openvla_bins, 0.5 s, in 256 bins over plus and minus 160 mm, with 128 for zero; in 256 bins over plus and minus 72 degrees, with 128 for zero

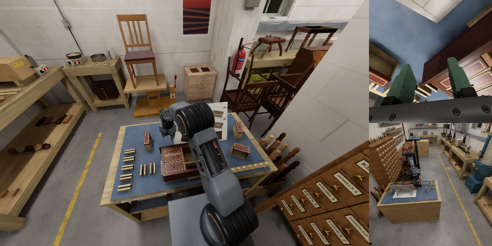R -106 90 823, -4 72 69, 92 30 -26, 52. Base. Head -11 44. Camera 1562, 0 -71 -70

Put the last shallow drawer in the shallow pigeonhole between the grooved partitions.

50 118 134 129 101 103 141 128 128 128 128 128
